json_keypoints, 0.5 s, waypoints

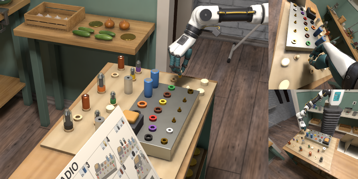R 418 -479 97, 0 -1 -100, 82 57 0, 5, tips 15 37 124, 24 58 126, 6 56 125, -10 41 57, -21 41 52. Base. Camera 636 896 882, -2 -84 -53, -100 3 0
{"arm": {"points": [417.6, -478.5, 216.8, 407.7, -486.5, 96.8, 428.6, -471.9, 96.8], "thumb": [14.7, 36.7, 124.3], "index": [24.3, 58.2, 125.7], "middle": [6.4, 56.3, 124.8], "ring": [-9.7, 41.0, 57.4], "little": [-21.5, 40.7, 51.8]}, "base": [0.0, 0.0, 0.000]}

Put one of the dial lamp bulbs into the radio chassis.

{"arm": {"points": [395.3, -390.6, 250.0, 389.5, -398.5, 130.0, 402.2, -383.0, 130.0], "thumb": [17.7, 50.8, 119.3], "index": [22.3, 49.6, 122.6], "middle": [6.0, 51.1, 122.6], "ring": [-10.6, 42.7, 55.7], "little": [-21.1, 40.8, 51.6]}, "base": [0.1, -0.1, 0.000]}
